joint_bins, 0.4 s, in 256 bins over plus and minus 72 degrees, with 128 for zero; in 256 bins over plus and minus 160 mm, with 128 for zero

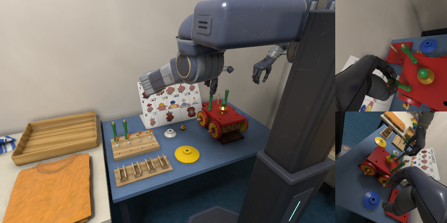R joints 75 86 -95 66 125 -91 -101, 424 -421 242, 0 0 -100, 0 100 0, 39, tips 15 20 124, 24 74 126, 7 73 125, -10 41 66, -22 39 59. L joints 9 63 -82 90 42 -66 36, 463 -115 201, 0 -1 -100, -72 70 0, 14, tips 14 -33 124, 24 -60 125, 6 -65 125, -10 -43 56, -22 -42 51. Torso joints 658. Base. Camera -343 458 625, 82 -30 -49, -35 -94 -2

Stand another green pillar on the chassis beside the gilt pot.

128 128 128 128 128 128 128 103 128 128 128 128 128 128 128 128 128 128 128 128 128 128 128 128 127 128 128 127 129 128 1 129 128 128 128 128 128 128 128 128 128 128 128 128 128 128 128 128 128 128
